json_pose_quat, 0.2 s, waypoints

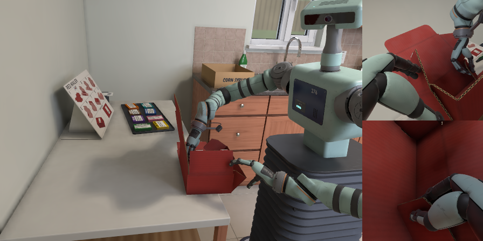R 526 -84 840, 15 -11 -98, 62 79 1, 0, tips 15 35 104, 18 46 105, 6 43 104. L 397 140 887, 50 -60 -63, -56 33 -76, 81, tips 13 10 103, 17 -91 104, 4 -88 105. Base. Camera 748 828 1359, -18 -91 -36, -98 18 5
{"right": {"position": [0.526, -0.084, 0.840], "rotation": [0.086, 0.326, 0.941, -0.027], "gripper": 0.000, "thumb": [0.015, 0.035, 0.104], "index": [0.018, 0.046, 0.105], "middle": [0.006, 0.043, 0.104]}, "left": {"position": [0.397, 0.140, 0.887], "rotation": [0.102, -0.398, 0.810, -0.418], "gripper": 0.081, "thumb": [0.013, 0.010, 0.103], "index": [0.017, -0.091, 0.104], "middle": [0.004, -0.088, 0.105]}, "base": [0.000, 0.000, 0.000]}

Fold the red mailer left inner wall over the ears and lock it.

{"right": {"position": [0.526, -0.086, 0.829], "rotation": [0.082, 0.325, 0.942, -0.030], "thumb": [0.017, 0.067, 0.085], "index": [0.015, 0.024, 0.093], "middle": [0.004, 0.033, 0.099]}, "left": {"position": [0.393, 0.132, 0.883], "rotation": [0.080, -0.419, 0.795, -0.431], "index": [0.018, -0.093, 0.103], "middle": [0.003, -0.089, 0.105]}}
